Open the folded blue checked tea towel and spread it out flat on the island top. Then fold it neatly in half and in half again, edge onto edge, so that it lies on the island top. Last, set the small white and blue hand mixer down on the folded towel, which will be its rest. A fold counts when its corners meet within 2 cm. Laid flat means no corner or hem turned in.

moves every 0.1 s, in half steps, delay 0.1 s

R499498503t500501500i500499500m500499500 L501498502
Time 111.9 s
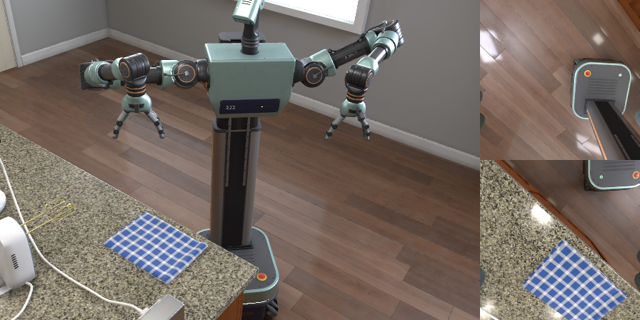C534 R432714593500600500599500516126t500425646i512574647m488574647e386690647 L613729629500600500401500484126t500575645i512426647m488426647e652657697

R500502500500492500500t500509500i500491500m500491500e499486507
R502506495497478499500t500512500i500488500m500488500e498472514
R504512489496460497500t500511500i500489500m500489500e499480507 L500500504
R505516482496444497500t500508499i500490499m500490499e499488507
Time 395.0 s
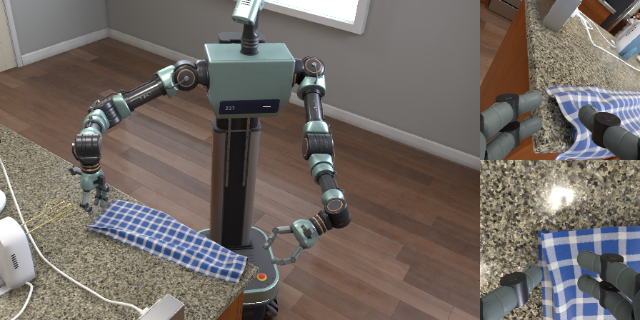C534 R399765560498600499537502593030t500476645i512523647m488523647e394723639 L541765515416540463446445564030t500525645i512477646m488477646e585733616

L502512504520488510500
L504514505526486512500
L504512505527484514500
L505512506527484514500
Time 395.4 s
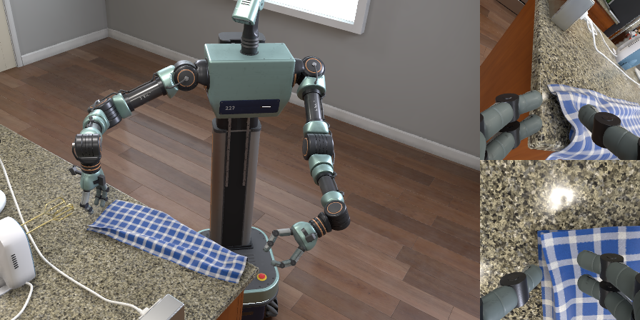C534 R399765560498600499537502593030t500476645i512523647m488523647e394723639 L542768514416539462446432550030t500525645i512477646m488477646e585733616

L506514508527484514500
L506514508527484514500
L503514507528484516500
L503514507528484516500
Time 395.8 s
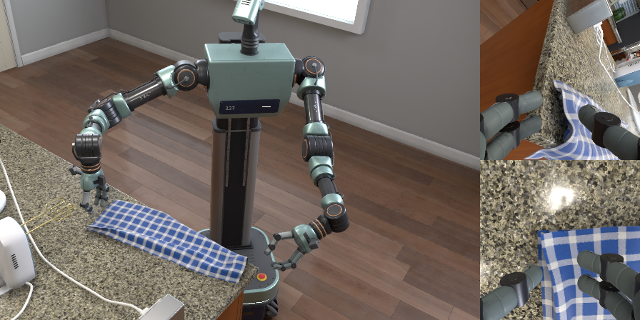C534 R399765560498600499537502593030t500476645i512523647m488523647e394723639 L543771515417538460449419528030t500525645i512477646m488477646e585736617

L505516506527484514500
L505514506527484514500
L505512506527484514500
L505514506528484516500
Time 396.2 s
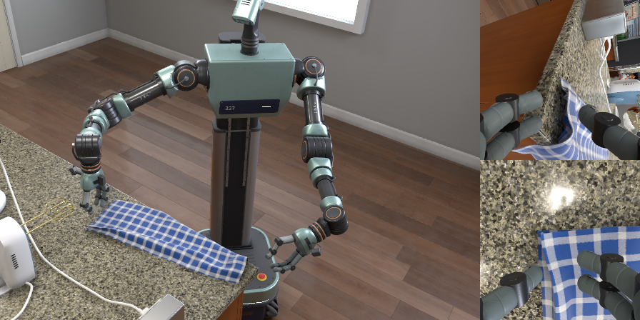C534 R399765560498600499537502593030t500476645i512523647m488523647e394723639 L543775516418538458457410505030t500525645i512477646m488477646e585738619

L505514506528484516500
L505514506528484516500
L505514506527484514500
L505514506525486515500
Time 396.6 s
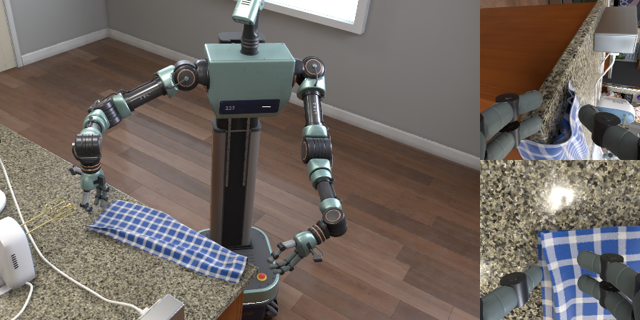C534 R399765560498600499537502593030t500476645i512523647m488523647e394723639 L544779516418537456468407481030t500525645i512477646m488477646e585740620

L503512507522488514500
L503506505512492507500
L503500505
hold
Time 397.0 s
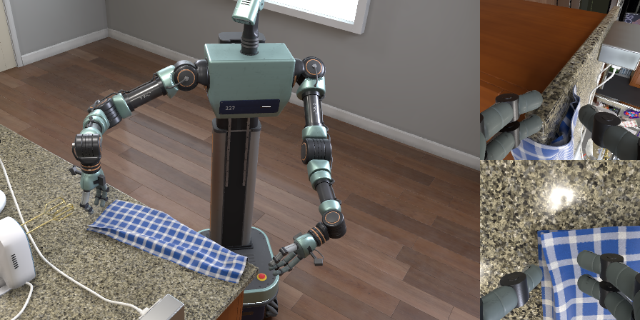C534 R399765560498600499537502593030t500476645i512523647m488523647e394723639 L545781517419537454477409467030t500525645i512477646m488477646e585741621

L502496504500500500500
R505496502t500504500i500495500m500495500
R523488493497500499500
R542476482492498497500t500504500i500494500m500495500
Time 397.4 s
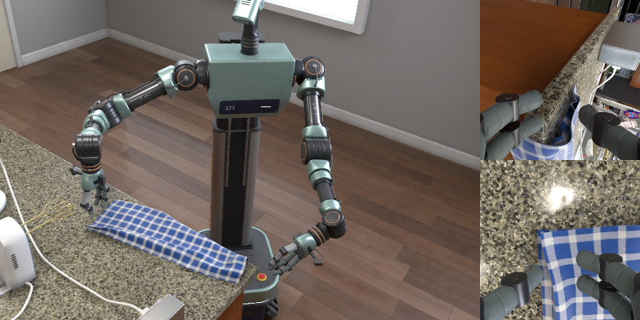C534 R400765560498600499537502593026t500478645i512521647m488521647e394723639 L545781517419537454477409467030t500525645i512477646m488477646e585741621

R564468471488498495500i500499500m500499500
R580464468487496491500t500503499i500497499m500497499
R593470462486496489500t500503500i500499500m500498500
R602476457483498488500t500503499i500496499m500496499
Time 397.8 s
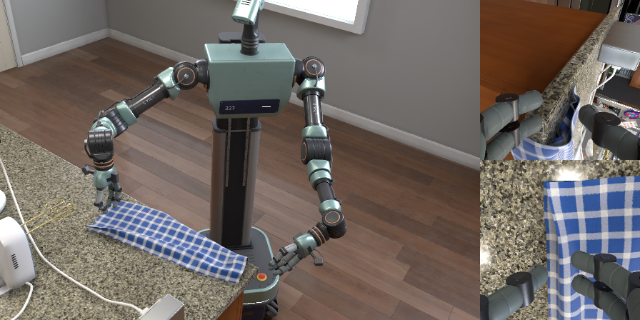C534 R414758553503599490535508593018t500481645i512517646m488517646e400729633 L545781517419537454477409467030t500525645i512477646m488477646e585741621

R607486455484498486500t500507498i500493498m500494498
R605494456486498485500t500501500i500499500m500499500
R605500456488498484500t500498501i500502501m500502501
R605500456489498483500t500497502
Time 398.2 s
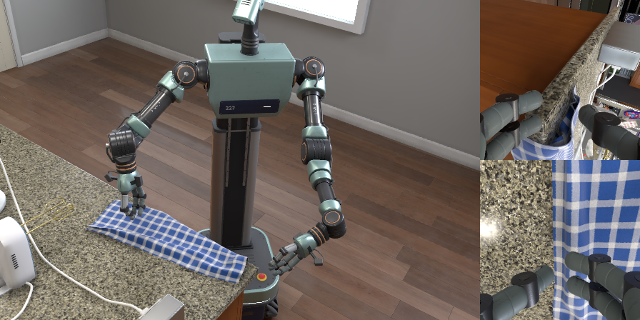C534 R437756542514597480535514593010t500486644i512513646m488513646e414740623 L545781516419537454477409467030t500525645i512477646m488477646e585741621

R607502455492500484500
R605502456496500487500
R609504454499500489500
R607506455504500494500
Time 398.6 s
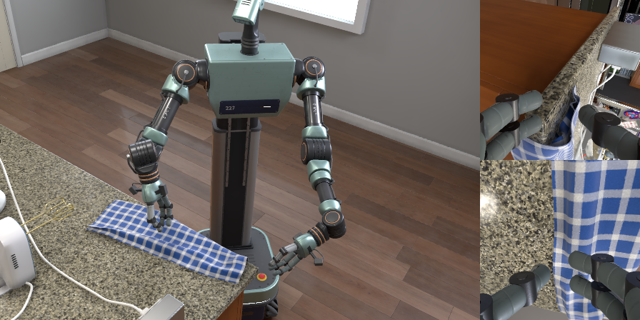C534 R460757532525594476536514592015t500483646i512515647m488516647e434746613 L545781517419537454477409467030t500525645i512477646m488477646e585741621

R608514456510500497500
R604522458517502503500
R595528463520502510500
R583530469521500516500
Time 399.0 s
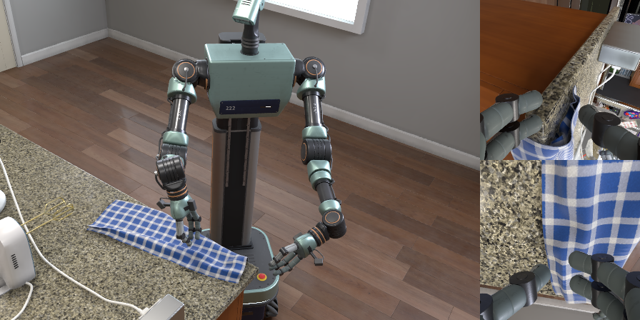C534 R483762522525596485537505593015t500483646i512516647m488516647e458743603 L545781516419537454477409467030t500525645i512477646m488477646e585742621

R570534475519498520500
R551534482514498520500
R537538489512498521500
R523538493511496519500
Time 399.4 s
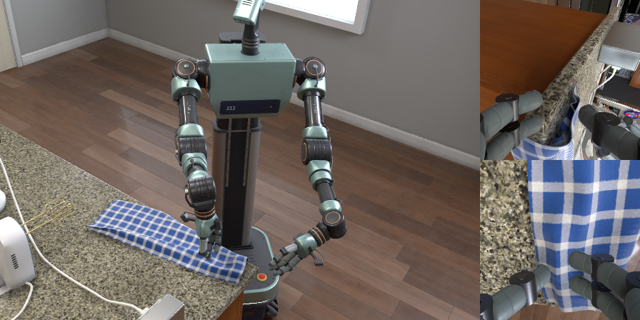C534 R496770517511599499536497593015t500483646i512516647m488516647e475730595 L545781516419537454477409467030t500525645i512477646m488477646e585742621

R516538497508496516500
R507524501503498510500
hold
hold
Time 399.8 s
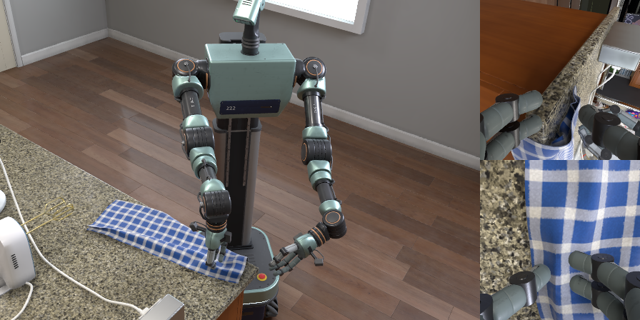C534 R499776515501600505534495594015t500483646i512516647m488516647e481717591 L545781516419537454477409467030t500525645i512477646m488477646e585742621

R499498507
R499498507500500500500
hold
hold
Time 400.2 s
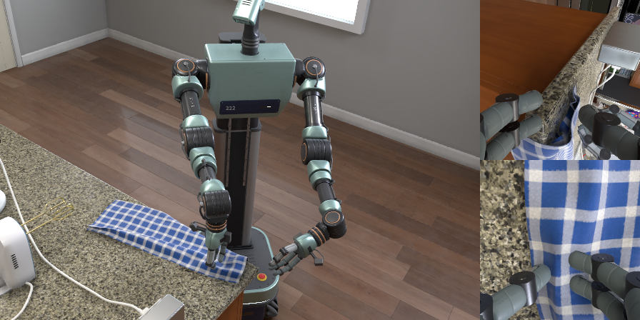C534 R499777515501600504534496594015t500483646i512516647m488516647e481717591 L545781517419537454477409467030t500525645i512477646m488477646e585742621

hold
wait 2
R497498508
hold
R497498508
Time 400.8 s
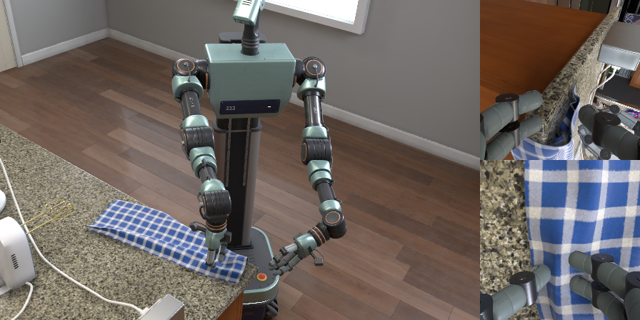C534 R499776515501600504534496594015t500483646i512516647m488516647e481718591 L545781516419537454477409467030t500525645i512477646m488477646e585742621

hold
hold
R498512505
R499524507
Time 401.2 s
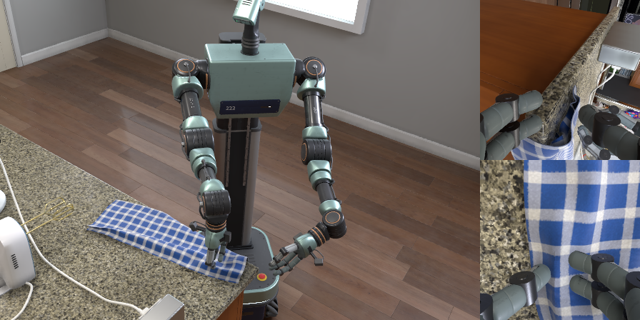C534 R499777516501600504534496594015t500483646i512516647m488516647e481719592 L545781516419537454477409467030t500525645i512477646m488477646e585742621

R499516507
hold
hold
hold
R498498505
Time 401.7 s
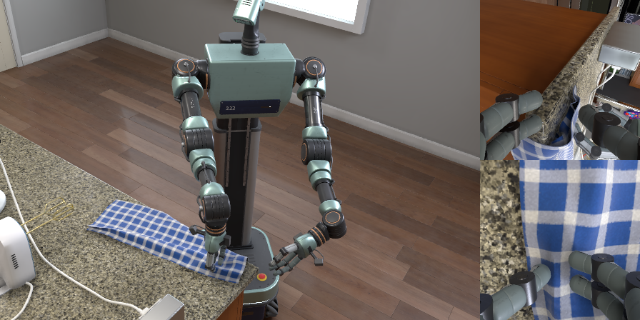C534 R499780516501600504534495594015t500483646i512516647m488516647e481719592 L545781516419537454477409467030t500525645i512477646m488477646e585742621

R500502504
R500506504497500499500
R499508507
R499510507
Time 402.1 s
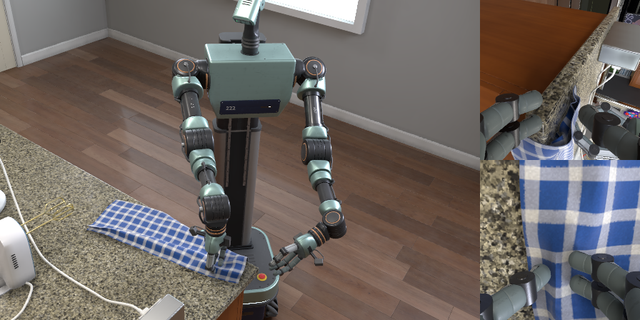C534 R499782516502600503534496594015t500483646i512516647m488516647e481719592 L545781516419537454477409467030t500525645i512477646m488477646e585742621

R500508504
R499510507
R499496507t500499500
hold
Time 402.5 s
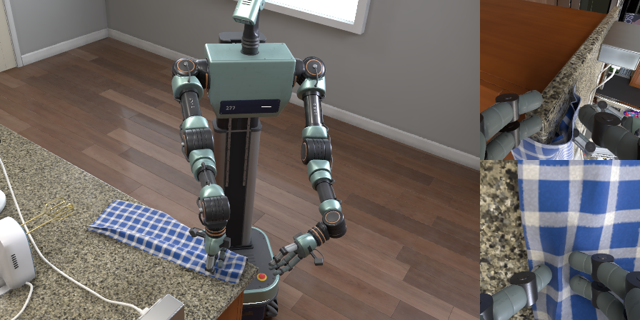C534 R499783516502600503534497594014t500484645i512516647m488516647e481719592 L545781517419537454477409467030t500525645i512477646m488477646e585742621

hold
hold
hold
hold
R499500507
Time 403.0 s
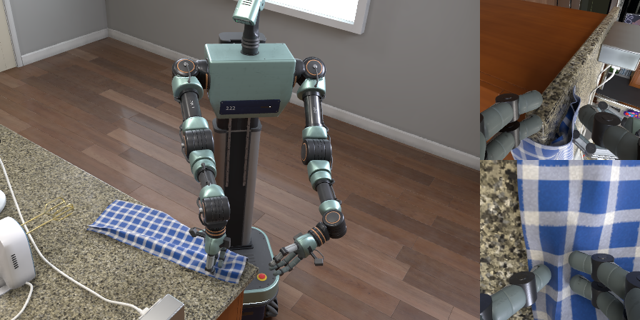C534 R499782516502600503534496594015t500483645i512516647m488516647e481720592 L545781517419537454477409467030t500525645i512477646m488477646e585742621

R499504507
R499508507
R499510507
R501510511t500499501
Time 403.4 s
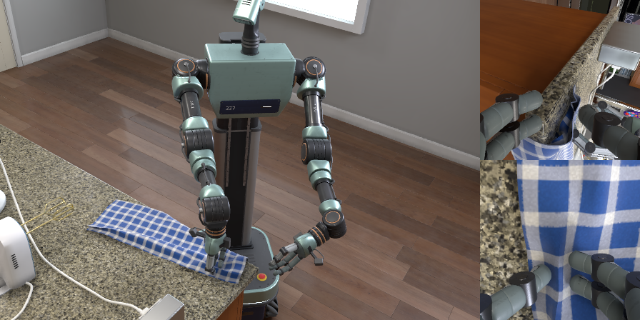C534 R499783516502600503534497594015t500484645i512515647m488516647e481720592 L545781517419537454477409467030t500525645i512477646m488477646e585742621

R505508520502498499500
R510508526i500501500
R511510532503498501500t500499501
R512510534503498501500
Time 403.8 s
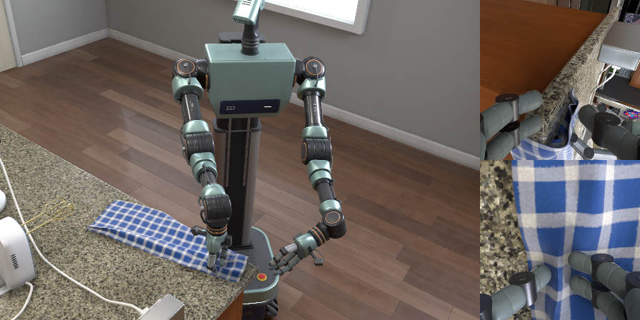C534 R500783518502600502533497594015t500483645i512515646m488515646e481725594 L545781517419537454477409467030t500525645i512477646m488477646e585741621

R511510532503498501500i500502500
R512510530t500499501m500501500
R512510530504496500500i500501500
R512510530t500499501
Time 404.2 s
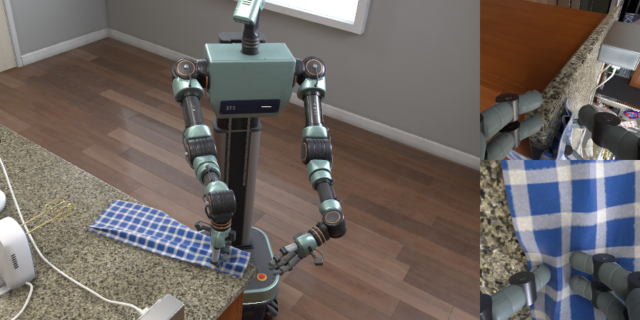C534 R503783523501600502532498595016t500483645i512516646m488516646e483733599 L545781517419537454477409467030t500525645i512477646m488477646e585741621

R510510531
R510510531503498501500i500499500
R512510530t500499501
R512510530504498498500
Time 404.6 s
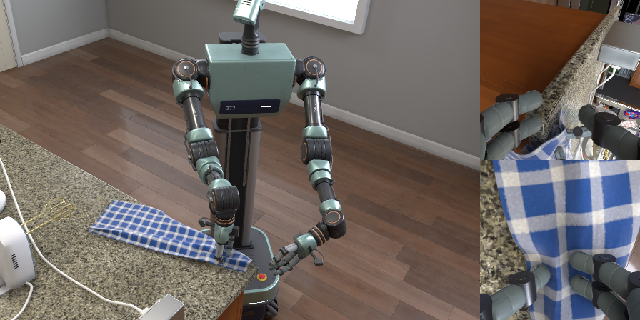C534 R505783528501600502530498595016t500483646i512516646m488516646e485738602 L545781517419537454477409467030t500525645i512477646m488477646e585741621

R512510530504498498500
R510510524
R504510518504498500500
R501510511
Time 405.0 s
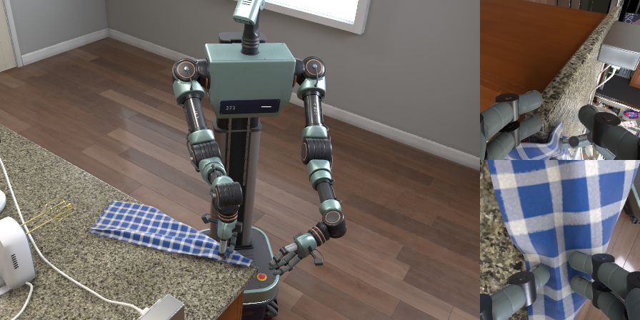C534 R508783532501600502529497596016t500482646i512516646m488516646e487742606 L545781517419537454477409467030t500525645i512477646m488477646e585741621

hold
hold
hold
hold
